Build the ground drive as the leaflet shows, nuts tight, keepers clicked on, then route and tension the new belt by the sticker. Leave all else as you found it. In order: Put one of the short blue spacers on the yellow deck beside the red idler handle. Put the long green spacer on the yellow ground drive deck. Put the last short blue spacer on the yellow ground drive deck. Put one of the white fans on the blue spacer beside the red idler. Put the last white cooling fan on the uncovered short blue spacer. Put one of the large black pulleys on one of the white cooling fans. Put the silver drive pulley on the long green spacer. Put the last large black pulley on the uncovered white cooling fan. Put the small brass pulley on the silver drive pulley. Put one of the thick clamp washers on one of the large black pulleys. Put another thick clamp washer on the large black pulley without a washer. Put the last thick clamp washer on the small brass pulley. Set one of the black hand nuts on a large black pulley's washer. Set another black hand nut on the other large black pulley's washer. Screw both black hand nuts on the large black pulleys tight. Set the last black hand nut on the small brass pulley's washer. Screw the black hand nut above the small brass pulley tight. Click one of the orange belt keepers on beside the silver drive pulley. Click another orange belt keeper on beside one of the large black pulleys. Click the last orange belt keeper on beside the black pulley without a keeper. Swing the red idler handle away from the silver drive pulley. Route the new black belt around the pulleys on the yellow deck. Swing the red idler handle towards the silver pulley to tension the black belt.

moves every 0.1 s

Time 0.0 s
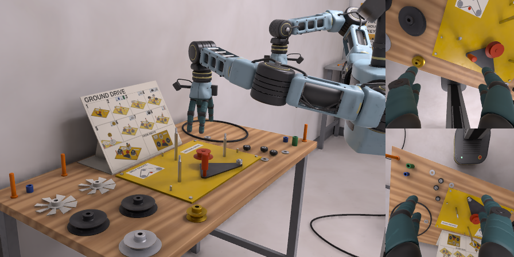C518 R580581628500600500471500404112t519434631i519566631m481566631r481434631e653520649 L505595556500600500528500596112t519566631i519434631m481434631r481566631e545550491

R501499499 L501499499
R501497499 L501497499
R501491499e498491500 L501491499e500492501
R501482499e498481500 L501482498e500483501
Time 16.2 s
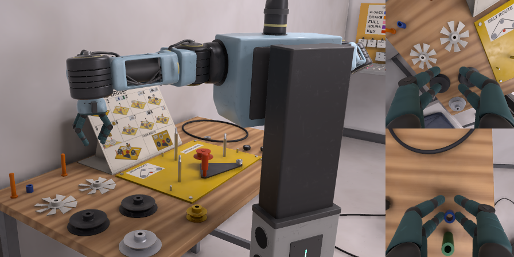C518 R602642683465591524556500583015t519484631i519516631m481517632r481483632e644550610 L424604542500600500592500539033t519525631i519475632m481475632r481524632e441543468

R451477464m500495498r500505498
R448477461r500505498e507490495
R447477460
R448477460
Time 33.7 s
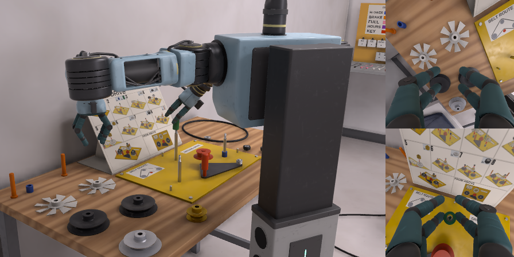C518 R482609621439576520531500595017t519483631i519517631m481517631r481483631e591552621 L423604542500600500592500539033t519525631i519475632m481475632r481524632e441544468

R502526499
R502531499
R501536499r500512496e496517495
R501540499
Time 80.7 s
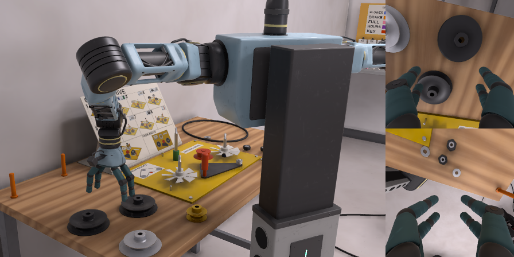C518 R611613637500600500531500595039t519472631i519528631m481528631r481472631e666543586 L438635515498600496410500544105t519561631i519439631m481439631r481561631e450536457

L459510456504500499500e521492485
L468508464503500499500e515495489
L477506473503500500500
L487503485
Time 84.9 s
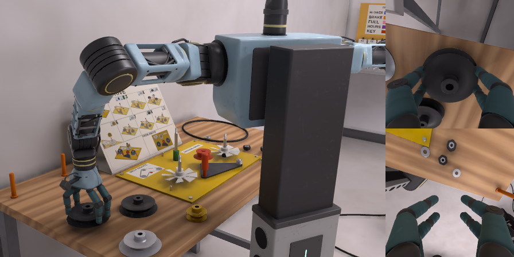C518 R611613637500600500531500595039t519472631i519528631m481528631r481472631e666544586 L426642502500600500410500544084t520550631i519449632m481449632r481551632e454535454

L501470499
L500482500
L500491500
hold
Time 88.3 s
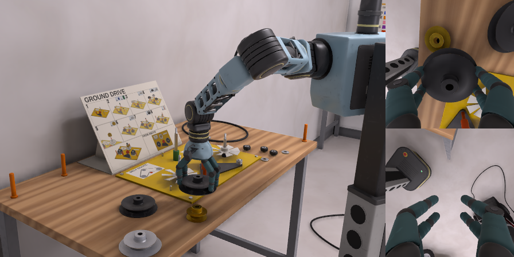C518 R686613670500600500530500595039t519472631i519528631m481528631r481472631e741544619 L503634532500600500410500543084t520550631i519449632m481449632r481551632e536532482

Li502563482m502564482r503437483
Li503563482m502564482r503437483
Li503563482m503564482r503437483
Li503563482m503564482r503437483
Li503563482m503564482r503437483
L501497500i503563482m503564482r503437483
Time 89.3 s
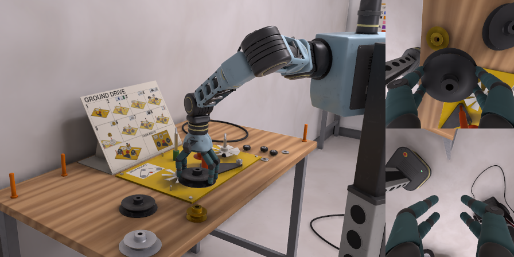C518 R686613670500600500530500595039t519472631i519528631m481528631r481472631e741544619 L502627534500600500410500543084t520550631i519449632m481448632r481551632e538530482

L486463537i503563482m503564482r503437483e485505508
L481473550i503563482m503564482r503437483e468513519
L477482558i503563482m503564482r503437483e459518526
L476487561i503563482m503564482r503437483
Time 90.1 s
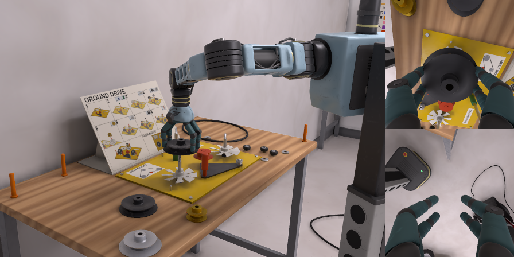C518 R686613670500600500530500595039t519472631i519528631m481528631r481472631e741544619 L490617568501600499410501543084t520550631i519449632m481449632r481551632e516538500

L498511508i503563482m503564482r503437483
Li503563482m503564482r503437483
Li503563482m503564482r503437483
Li503563482m503564482r504437483
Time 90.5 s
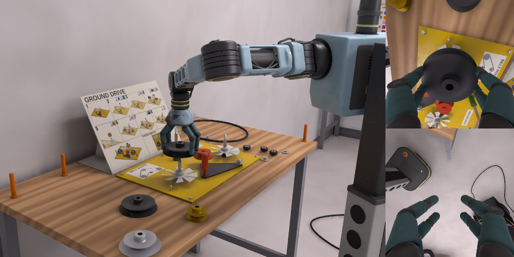C518 R686613670500600500530500595039t519472631i519528631m481528631r481472631e741544619 L489620570500600500410500543084t520550631i519449632m481448632r481551632e514539503

L501498499500500501500i504563482m503564482r504437483
Li504563482m504564482r504437483
Li504563482m504564482r504437483
Li504563482m504564482r504437483
Li504563482m504564482r504437483
Li504563482m504564482r504437483
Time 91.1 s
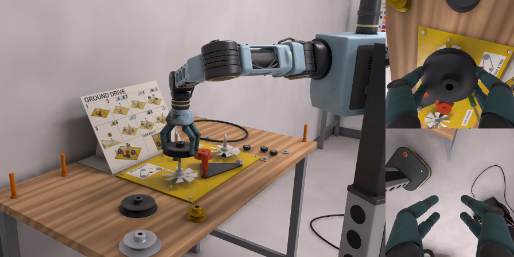C518 R686613670500600500530500595039t519472631i519528631m481528631r481472631e741544619 L489620570500600500410500543084t520550631i519449632m481448632r481551632e514539502

L500502500i504563482m504564482r504437483
L500508500i504563482m504564482r504437483
L500515499i504563482m504564482r504437483
L501521499i504563482m504564482r504438483
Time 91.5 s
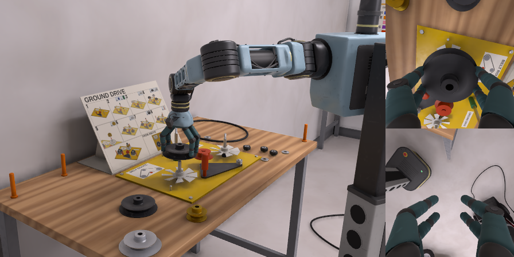C518 R686613670500600500530500595039t519472631i519528631m481528631r481472631e741544619 L489623570500600500410500543084t520550631i519449632m481449632r481551632e514539503

L501525499i504563482m504564482r504438483
L501528499i504563482m504564482r504438483
L501529499i504563482m504564482r504438483
L501526499i504563482m504564482r504438483
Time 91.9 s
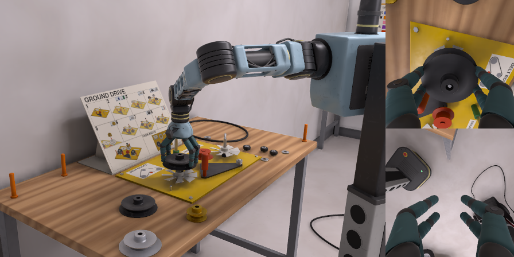C518 R686613670500600500530500595039t519472631i519528631m481528631r481472631e741544619 L489632570500600500410500543084t520550631i519449632m481448632r481551632e512541507

L501518499i504563482m504564482r504438483
L501509499i504563482m504564482r504438483
Li504563482m504564482r504438483
Li504563482m504564482r504438483
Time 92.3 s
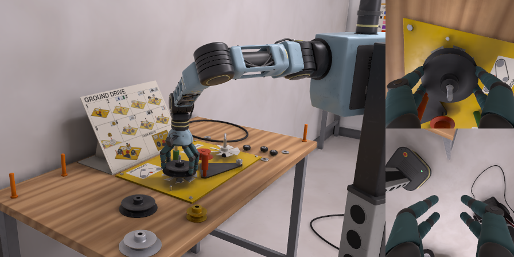C518 R686613670500600500530500595039t519472631i519528631m481528631r481472631e741544619 L489637570500600500410500543084t520550631i519449632m481448632r481551632e511542509

Li504563482m504564482r504438483
Li504563482m504564482r504438483
L500500499t499469498i503547493m503548493r503454493
Lt499491501i501514501m501514501r501486501
Lt500501500i500499500m500499500r500501500
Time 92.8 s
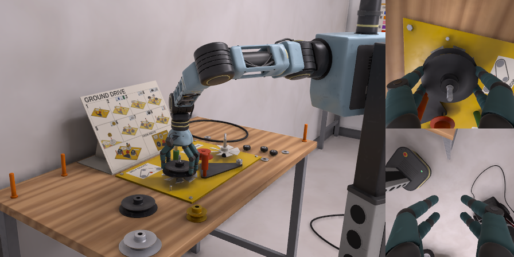C518 R686613670500600500530500595039t519472631i519528631m481528631r481472631e741544619 L489637570500600500410500543086t520550631i519448632m481448632r481551632e511542509

Lt500503500i500497500m500497500r500503500
Lt500506500i500495500m500496500r500505500
L501499499t499508500i500493500m500494500r500508500
Lm500494500r500508500
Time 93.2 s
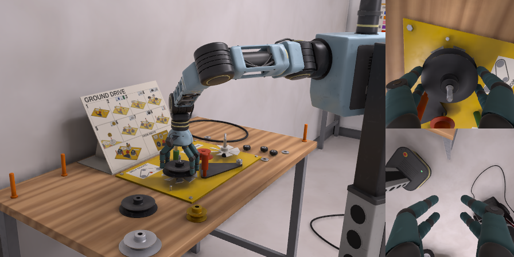C518 R686613670500600500530500595039t519472631i519528631m481528631r481472631e741544619 L489638570500600500410500543095t520556631i519444632m481444631r481556632e511542509

Lt499503500i500498500m500498500r500502500
Lr500499499
Lt500499500i500501499
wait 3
L500498499t500499500i500502500r500499500
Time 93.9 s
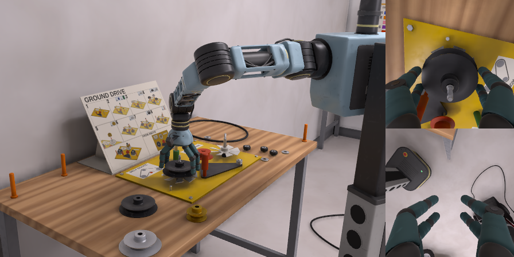C518 R686613670500600500530500595039t519472631i519528631m481528631r481472631e741544619 L489637570500600500410500543102t519559631i519441631m481441631r481559631e511542509

L500491499t500495500i500506500m500504500r500495500
L501481499r500495500
L501464498t500496500i500505500m500504500r500495500
L499452494t500497500m500504500r500497500e512494480
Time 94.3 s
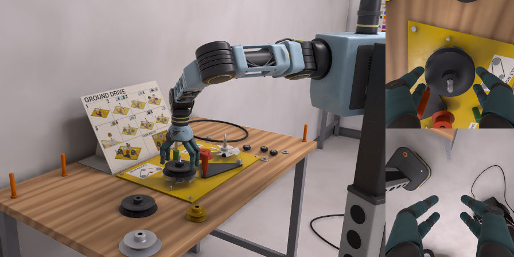C518 R686613670500600500530500595039t519472631i519528631m481528631r481472631e741544619 L489632570500600500410500543092t519554631i519446631m481444632r481554631e512540506

L495455478t500497500i500506501m500505501r500494501
L491469460500500499500t500484501i500526501m500524501r500475501
L488488445t500495501i500509501m500508501r500491501
L486502437t500503499i500494499m500497498r500505499
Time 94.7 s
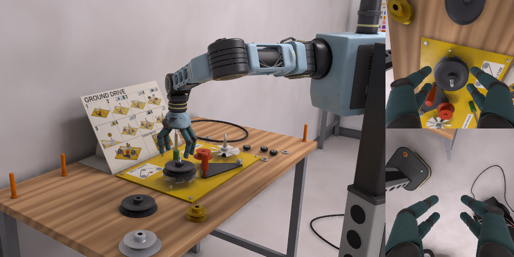C518 R686613670500600500530500595039t519472631i519528631m481528631r481472631e741544619 L486620559500600500410500543066t519544632i519462632m481459633r481539633e519537496

L485511434t500508499m500489498e525491476
L484514433e524495478
L485515433
L485514433
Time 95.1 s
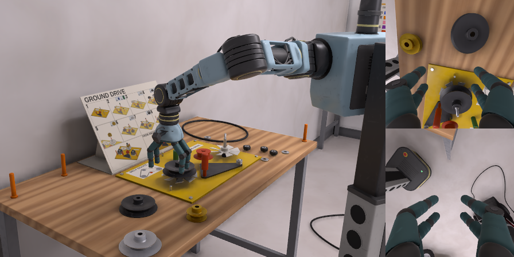C518 R686613670500600500530500595039t519472631i519528631m481528631r481472631e741544619 L481624540500600500410500543086t519552631i519449631m481449631r481551631e528534488

L485515432
L485514432e513504490
L485514433
L485514433
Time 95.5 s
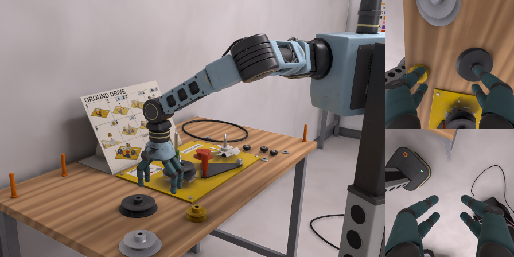C518 R686613670500600500530500595039t519472631i519528631m481528631r481472631e741544619 L474629514501600501410500543087t519552631i519448631m481448631r481552631e532535484

L485515433
L485515434e500517498
L485514436
L486513439
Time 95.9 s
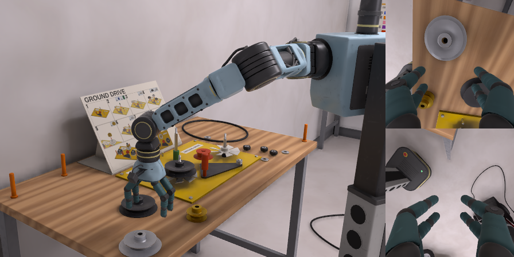C518 R686613670500600500530500595039t519472631i519528631m481528631r481472631e741544619 L469635491501600501410500543087t519552631i519448631m481448631r481552631e533540483

L489511450
L492508464
L495504480
hold
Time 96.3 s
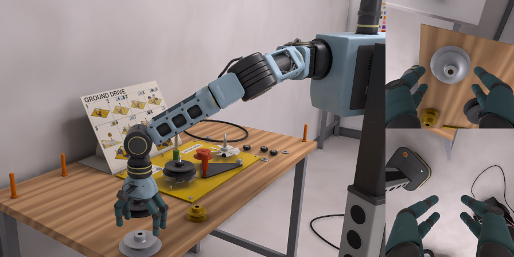C518 R686613670500600500530500595039t519472631i519528631m481528631r481472631e741544619 L465638477501600501410500543087t519552631i519448631m481448631r481552631e531545485

hold
hold
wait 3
L500499501
hold
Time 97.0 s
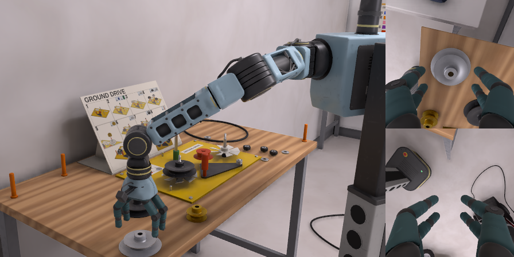C518 R686613670500600500530500595039t519472631i519528631m481528631r481472631e741544619 L465638477500600500410500543087t519552631i519448631m481448631r481552631e531545485

hold
hold
L500505500
L500511501
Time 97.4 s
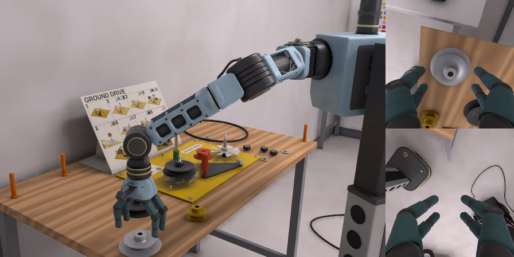C518 R686613670500600500530500595039t519472631i519528631m481528631r481472631e741544619 L465639477500600500410500543087t519552631i519448631m481448631r481552631e531546485

L499519501
L500524501
L500524500
L500519500
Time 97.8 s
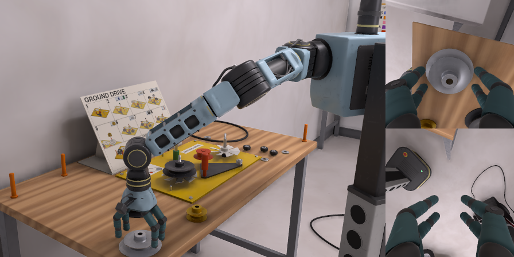C518 R686613670500600500530500595039t519472631i519528631m481528631r481472631e741544619 L464647477500600500410500543087t519552631i519448631m481448631r481552631e528550487

L501511500
L501505500
hold
Lt500495500i500506500m500506500r500494500
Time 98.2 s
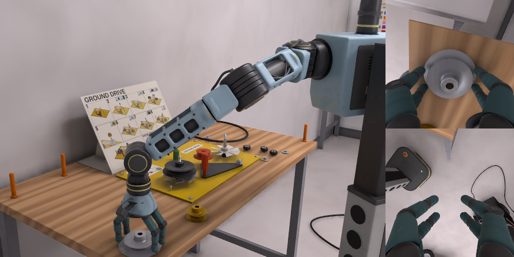C518 R686613670500600500530500595039t519472631i519528631m481528631r481472631e741544619 L464649477500600500410500543087t519552631i519448631m481448631r481552631e527552488

Lt500489500i500512500m500512500r500488500
Lt500489500i500512500m500512500
Lt500497500i500506500m500506500r500495500
Lt500484498i500526497m500526497r500474497
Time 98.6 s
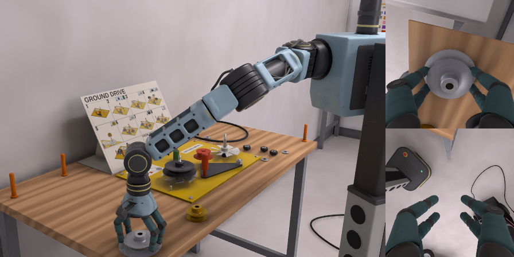C518 R686613670500600500530500595039t519472631i519528631m481528631r481472631e741544619 L464649477500600500410500543072t519544631i519456631m481456631r481544631e527552488

Lt500468493i500548486m500549486r500452486
Lt500458488i500560474m500560474r500440474
hold
Lt499466492i500554479m500554478r500447479
Lt499472494i500547485m500547484r500454485
Lt499476496i500540489m500541489r500460489
Lt499479498i500536492m500537492r500465492
Lt499481498i500534493m500535493r500467493
Li500533493m500534493r500468493
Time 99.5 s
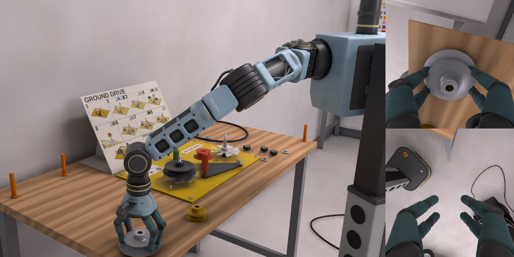C518 R686613670500600500530500595039t519472631i519528631m481528631r481472631e741544619 L464649477500600500410500543064t520540630i519459631m481459631r481540631e527552488

Lt499479497i500535492m500536491r500465492
Lt499478497i500538491m500539490r500463491
Lt499477497
L501498500
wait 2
L501489500t499478497i501537491m501538491r501463491
L501479502e509489492
L503464508e511477488
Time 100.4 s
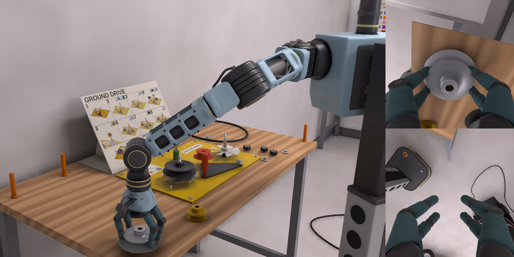C518 R686613670500600500530500595039t519472631i519528631m481528631r481472631e741544619 L464645478500600500410500543064t520540630i519459631m481459631r481540631e528550487

L504453516e514468486
Re499500500 L505451531e514465489
L507457546
L508469558501500500500
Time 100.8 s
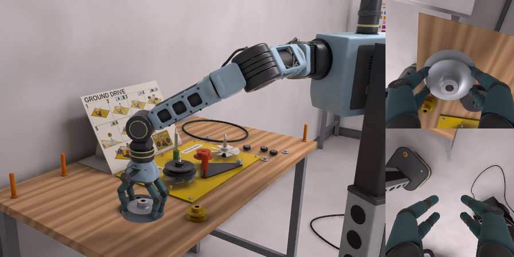C518 R686613670500600500530500595039t519472631i519528631m481528631r481472631e741544619 L466630489500600500410500543064t520540630i519459631m481459631r481540631e533539483

L509478565
L510484568
L510487569e491493507
L510488569
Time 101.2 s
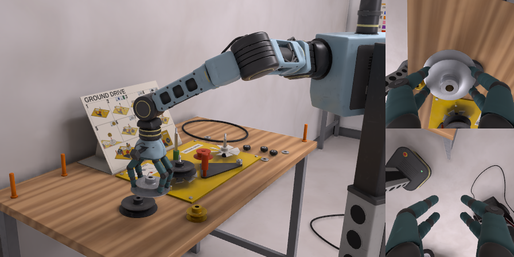C518 R686613670500600500530500595039t519472631i519528631m481528631r481472631e741544619 L469624512500600500410500543064t520540630i519459631m481459631r481540631e532533485

L510487568i501537491m501538491r501463491
L510487568i501537491m501538491r501463491
L510487568i501537491m501538491r501463491e481504515
L510487568i501537491m501538491r501463491
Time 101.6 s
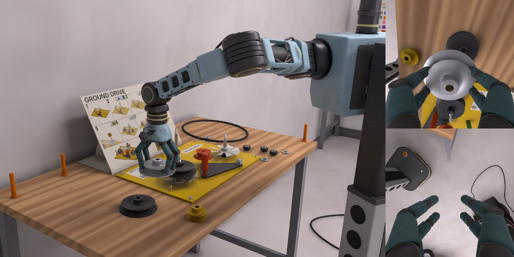C518 R686613670500600500530500595039t519472631i519528631m481528631r481472631e741544619 L472621532500600500410500543064t520540630i519459631m481459631r481540631e527533489

L510486568i501537491m501538491r501463491
L510486567i501537491m501538491r501463491
L510487567i501537491m501538491r501463491
L510487567i502537491m502538491r502463491
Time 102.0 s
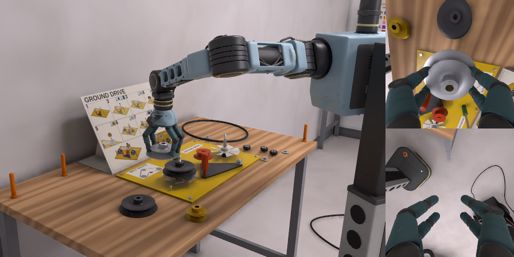C518 R686613670500600500530500595039t519472631i519528631m481528631r481472631e741543619 L476616558500600500410500543064t520540630i519459631m481459631r481540631e518535497

L510487567i502537491m502538491r502463491
L510486567i502537491m502538491r502463491
L510486567i502537491m502538490r502464491
L509486567i502537491m502538490r502464491
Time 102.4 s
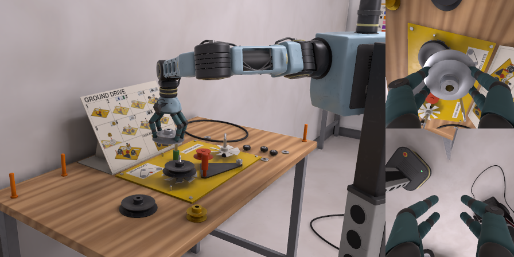C518 R686613670500600500530500595039t519472631i519528631m481528631r481472631e741543619 L480612581500600500410500543064t520540630i519459631m481459631r481540631e510540510

L510487567t498478497i502537491m502538490r502464491
L510487567i502537491m502537491r502464491
L510487566i502537491m502537491r502464491
L510488565i502537491m502538491r502463491
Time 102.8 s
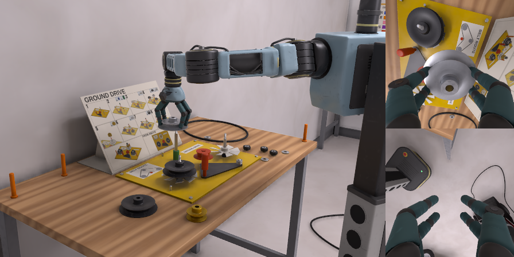C518 R686613670500600500530500595039t519472631i519528631m481528631r481472631e741543619 L483608605500600500410500543064t519540630i519459631m481459631r481540631e504546529

L509491560i502537491m502538491r502463491e496507556
L507501544i502537491m502538490r502463491
L504509526i502537491m502538490r502463491
L502510510i502537491m502538490r502463491
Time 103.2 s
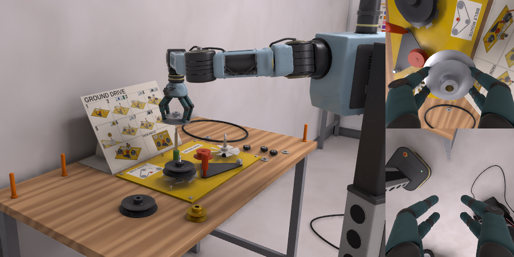C518 R686613670500600500530500595039t519472631i519528631m481528631r481472631e741544619 L485609620500600500410500543064t519540630i519459631m481459631r481540631e504548544

Li502537491m502538490r502463491
Li502537491m502538490r502463491
L501500498i502537491m502538490r502463491
Li502537491m502538490r502463491
